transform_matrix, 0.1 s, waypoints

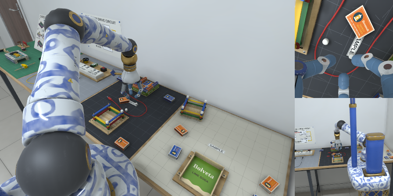R 540 291 78, -1 -1 -100, 99 -11 -1, 29, tips 0 -23 146, 20 11 147, -20 11 147. Base. Camera 25 -224 614, 62 50 -61, 63 -78 0
matrix: 0.107 0.994 -0.010 0.540 0.994 -0.107 -0.009 0.291 -0.010 -0.009 -1.000 0.078; gripper: 0.029; thumb: 0.000 -0.023 0.146; index: 0.020 0.011 0.147; middle: -0.020 0.011 0.147
base: 0.000 0.000 0.000

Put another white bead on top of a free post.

matrix: 0.169 0.986 -0.007 0.557 0.986 -0.169 0.000 0.294 -0.001 -0.007 -1.000 0.048; thumb: 0.000 -0.022 0.146; index: 0.019 0.011 0.146
base: -0.001 -0.001 0.000
